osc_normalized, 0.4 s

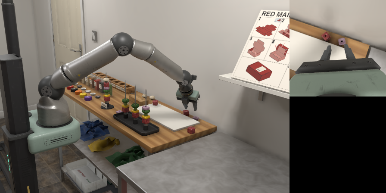R 706 -213 959, 49 22 -85, 40 -92 -1, 43. Base. Camera -403 -1340 1532, 55 77 -31, 81 -58 0

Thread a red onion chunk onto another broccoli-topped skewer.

[0.210, -0.028, -0.102, 0.021, -0.037, 0.078, 0.21, 0.000, 0.000, 0.000]
